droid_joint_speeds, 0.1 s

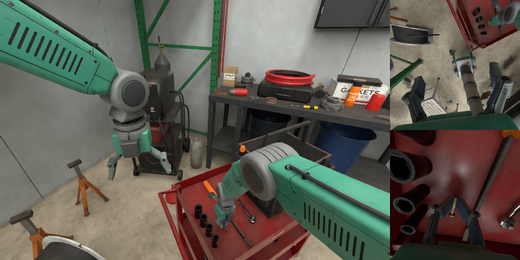R joints 82 -11 -8 55 14 -28 -17, 560 -220 756, 0 0 -100, 29 -96 0, 8. L joints 141 0 37 99 -29 -52 50, 469 63 1203, 0 0 -100, 0 -100 0, 116. Torso joints 488. Base. Head -10 30. Camera 135 -16 1516, 85 -15 -50, -17 -98 0

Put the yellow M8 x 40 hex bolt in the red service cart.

[-0.17, 0.01, -0.04, -0.22, -0.02, -0.05, 0.04, 1.00, 0.00, 0.00, 0.00, 0.00, 0.00, 0.00, 0.00, 0.00, 0.000, 0.000, 0.000, 0.00, 0.00, 0.00]
